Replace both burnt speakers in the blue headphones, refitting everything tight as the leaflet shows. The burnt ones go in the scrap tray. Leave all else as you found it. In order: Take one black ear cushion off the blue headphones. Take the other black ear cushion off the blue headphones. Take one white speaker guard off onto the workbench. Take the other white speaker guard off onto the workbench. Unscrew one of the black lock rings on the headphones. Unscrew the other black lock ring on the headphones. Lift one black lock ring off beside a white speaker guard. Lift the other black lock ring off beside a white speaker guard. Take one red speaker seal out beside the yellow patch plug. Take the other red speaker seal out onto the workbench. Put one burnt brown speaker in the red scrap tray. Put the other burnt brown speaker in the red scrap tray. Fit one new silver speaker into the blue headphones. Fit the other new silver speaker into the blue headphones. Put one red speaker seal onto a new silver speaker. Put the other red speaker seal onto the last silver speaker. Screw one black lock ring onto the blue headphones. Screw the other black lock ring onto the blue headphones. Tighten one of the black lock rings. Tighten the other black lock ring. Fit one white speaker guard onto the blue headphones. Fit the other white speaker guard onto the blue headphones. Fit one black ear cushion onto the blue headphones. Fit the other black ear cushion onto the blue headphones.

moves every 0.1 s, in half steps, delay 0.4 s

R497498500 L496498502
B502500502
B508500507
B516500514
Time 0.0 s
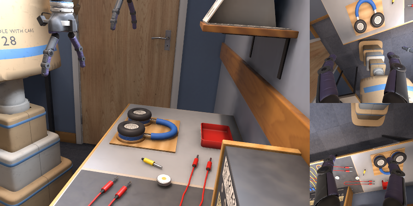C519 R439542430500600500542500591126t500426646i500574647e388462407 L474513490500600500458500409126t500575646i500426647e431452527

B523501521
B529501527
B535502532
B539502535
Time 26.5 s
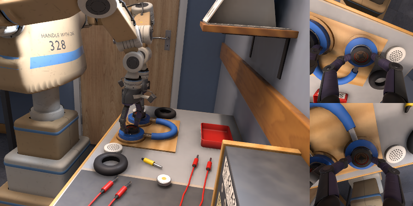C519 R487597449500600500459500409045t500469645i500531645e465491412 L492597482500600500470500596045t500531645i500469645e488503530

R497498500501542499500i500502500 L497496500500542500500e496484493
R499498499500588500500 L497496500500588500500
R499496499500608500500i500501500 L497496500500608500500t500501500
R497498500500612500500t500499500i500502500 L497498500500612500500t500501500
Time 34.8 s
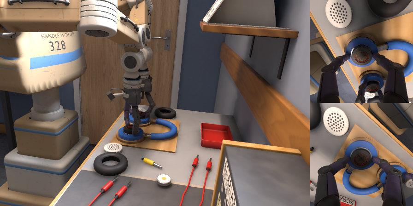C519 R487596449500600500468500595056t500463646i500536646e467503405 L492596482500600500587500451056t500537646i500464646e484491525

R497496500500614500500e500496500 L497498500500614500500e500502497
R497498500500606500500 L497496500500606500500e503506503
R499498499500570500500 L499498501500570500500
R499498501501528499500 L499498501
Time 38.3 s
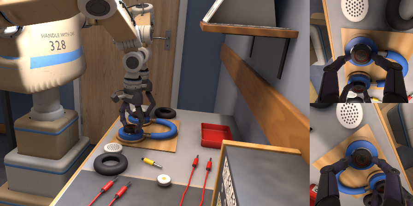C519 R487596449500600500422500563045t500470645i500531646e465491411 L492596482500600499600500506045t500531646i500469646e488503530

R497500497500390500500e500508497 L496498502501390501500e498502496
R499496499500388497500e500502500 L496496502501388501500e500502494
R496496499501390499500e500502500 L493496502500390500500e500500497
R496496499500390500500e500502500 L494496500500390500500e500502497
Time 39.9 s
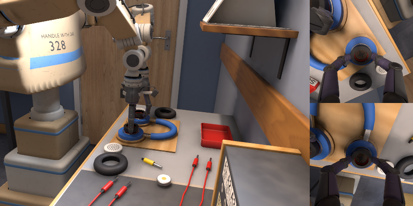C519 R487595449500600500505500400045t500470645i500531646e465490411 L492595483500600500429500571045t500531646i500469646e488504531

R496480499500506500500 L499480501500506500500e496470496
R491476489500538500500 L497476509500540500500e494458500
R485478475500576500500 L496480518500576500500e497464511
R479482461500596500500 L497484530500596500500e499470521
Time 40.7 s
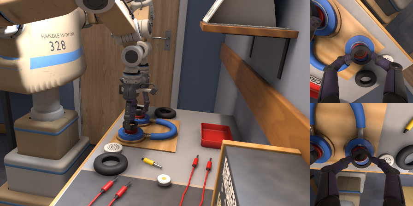C519 R485591446500600500479500402045t500470645i500531646e464488407 L491591484500600500451500587045t500531646i500469646e487497532

R473504453500598500500 L497496544501598501500
R476514455499600501500 L497498544500600500500e497478530
R479524461499592501500 L496500543500600500500
R484536476499560501500e499530480 L496502543500600500500
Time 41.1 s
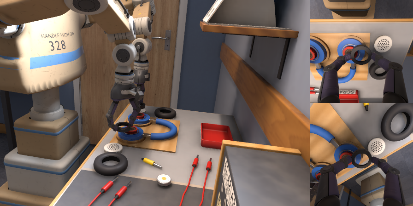C519 R480589436500600500419500441045t500470645i500531646e463490394 L491590492500600500521500598045t500531646i500469646e488492539

R491542492e506530497 L496504543500598500500
R497534500e507526507 L497510538500600500500
R499518501e506516505 L498520531501592499500e503512514
R500506500e503506503 L496534518501560499500e512536514
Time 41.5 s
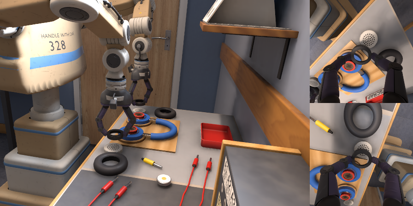C519 R476593427500600500400500506045t500470645i500531646e461495383 L491590501500600500580500560045t500531646i500469646e487488545

R497502500e501502501 L497544509e514552508
L499536501500504500500e510542498
Rt500526491i500461485 L497520500t500477493i500533488e506524500
Rt500509498i500486497 L497506500t500492499i500512498
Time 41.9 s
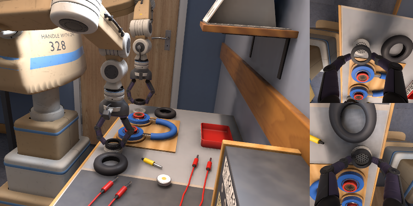C519 R475600426500600500401500516045t500470645i500531646e462499384 L491593509500600500600500495045t500531646i500469646e487487550

Rt500499500i500501500 Lt500501500i500499500
Rt500497500i500503500 Lt500503500i500497500
Rt500496500i500503500 Lt500504500i500496500
hold
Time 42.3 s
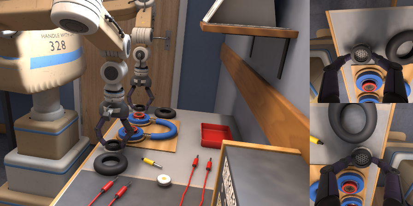C519 R475600426500600500401500515045t500469645i500531646e462499384 L490600510500600500599500484045t500531646i500469646e489494551

Lt500502500
Rt500499500
Rt500499500i500501500 Lt500501500
Rt500499501
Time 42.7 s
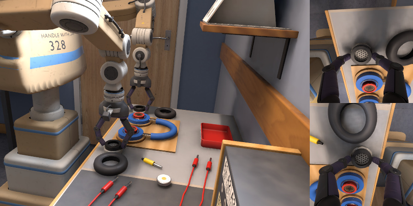C519 R475600426500600500401500515052t500466645i500535646e462499384 L490600510500600500599500485052t500534646i500466647e489495551

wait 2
R499472501 L497472500
R500446506i500500501 L498446496t500499500
R515436531 L499438475
R529446560500502500500 L500448450
R541470582 L501468432
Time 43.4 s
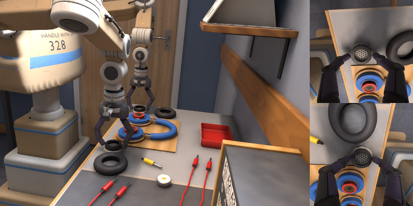C519 R475600426500600500401500515056t500464646i500536646e462499384 L490600510500600500599500485056t500537646i500464647e489495551

R546490591 L502484419
R539508578 L500498415
R524516553 L501504421e489510424
R511512527 L500510439
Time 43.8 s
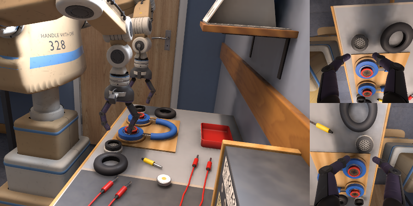C519 R479589434500600500401500516056t500464646i500536647e462493388 L491589503500600500599500485055t500536646i500464647e487488549

L499512460
L498510482
R497498500 L500502494
hold
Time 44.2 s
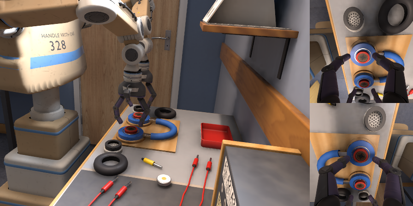C519 R486591448499600500401499516056t500464646i500536647e466495405 L492589486500600500599500485055t500536646i500464647e486489533

hold
hold
R497510500 L497510500
R497522500 L499522499
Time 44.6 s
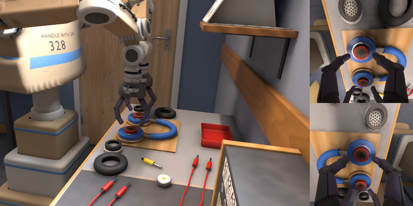C519 R487591449500600500401500516056t500464646i500536647e466496406 L492591482500600500599500485055t500536646i500464647e485491528

R499526501 L499526499
R499518501 L499518499
R497508500 L496508499
hold
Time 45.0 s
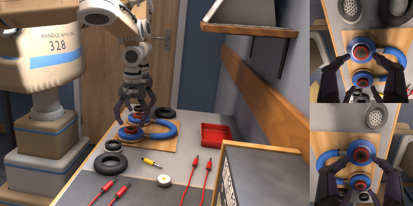C519 R486593449500600500401500516056t500464646i500536647e466496406 L492593482500600500599500485055t500536646i500464647e485491528

L497498500
Rt500506500i500495500 Lt500495500i500506500
Rt500510500 Li500510500
Rt500505500i500495500 Lt500495500i500505500
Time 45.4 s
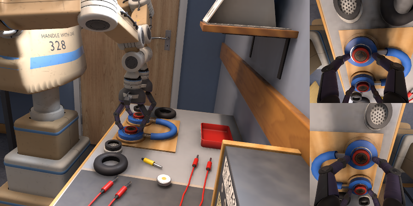C519 R487596449500600500401500516056t500464646i500536647e467499406 L492596482500600500599500485055t500536646i500464647e486495527

Rt500506500i500494500 Lt500495500i500505500
Ri500494500 Lt500495500i500501500
Rt500502499i500497499 Lt500498499i500504499
Rt500504498i500494498 Lt500498499i500507498
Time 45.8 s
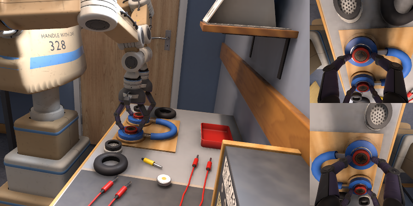C519 R487596449500600500401500516046t500470646i500532647e467499406 L492596482500600500599500485046t500532646i500469647e486495527

Lt500498499i500508498
Rt500505499i500494499 Li500507499
Lt500497500
hold
